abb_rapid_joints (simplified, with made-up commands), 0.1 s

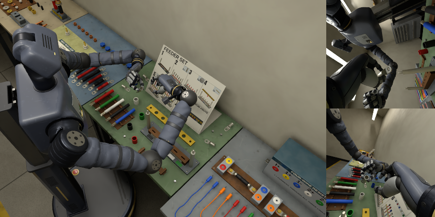R joints 50 11 -40 78 108 -79 -44, 473 82 1044, -40 52 -76, -1 82 57, 16, tips 15 25 124, 16 68 125, 6 44 74, -10 40 66, -22 39 60. L joints 23 41 -25 93 139 -93 -151, 414 127 1009, 19 -97 -18, 92 24 -32, 4, tips 16 -34 123, 16 -61 125, 7 -45 63, -10 -42 56, -22 -42 51. Torso joints 728. Base. Camera 204 -744 2027, 21 56 -80, 93 -36 0
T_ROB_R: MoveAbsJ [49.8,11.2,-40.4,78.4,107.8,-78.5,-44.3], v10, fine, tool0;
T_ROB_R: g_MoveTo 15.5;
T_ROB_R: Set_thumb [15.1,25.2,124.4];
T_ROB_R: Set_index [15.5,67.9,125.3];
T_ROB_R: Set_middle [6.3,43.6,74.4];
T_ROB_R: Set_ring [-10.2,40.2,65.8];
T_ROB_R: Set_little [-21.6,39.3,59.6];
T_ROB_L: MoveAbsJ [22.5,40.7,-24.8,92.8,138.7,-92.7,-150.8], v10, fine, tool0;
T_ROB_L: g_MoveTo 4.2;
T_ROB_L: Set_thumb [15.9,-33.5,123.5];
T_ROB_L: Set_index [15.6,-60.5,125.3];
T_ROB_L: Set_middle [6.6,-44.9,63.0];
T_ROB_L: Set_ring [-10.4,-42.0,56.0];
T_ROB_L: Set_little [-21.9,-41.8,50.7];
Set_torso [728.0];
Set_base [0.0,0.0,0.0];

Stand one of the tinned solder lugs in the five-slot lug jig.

T_ROB_R: MoveAbsJ [49.3,11.4,-40.6,79.7,107.5,-78.1,-43.6], v80, fine, tool0;
T_ROB_R: g_MoveTo 15.9;
T_ROB_R: Set_thumb [15.3,25.1,124.5];
T_ROB_R: Set_index [15.4,68.2,125.3];
T_ROB_R: Set_middle [6.2,43.4,74.4];
T_ROB_R: Set_ring [-10.0,40.3,65.2];
T_ROB_R: Set_little [-21.4,39.3,59.6];
T_ROB_L: MoveAbsJ [24.4,38.9,-25.8,94.0,138.0,-90.4,-148.4], v200, fine, tool0;
T_ROB_L: g_MoveTo 0.0;
T_ROB_L: Set_thumb [16.2,-41.1,121.5];
T_ROB_L: Set_index [16.8,-52.4,122.9];
T_ROB_L: Set_middle [6.5,-44.4,63.3];
T_ROB_L: Set_ring [-10.0,-41.6,56.6];
T_ROB_L: Set_little [-21.5,-41.8,50.5];
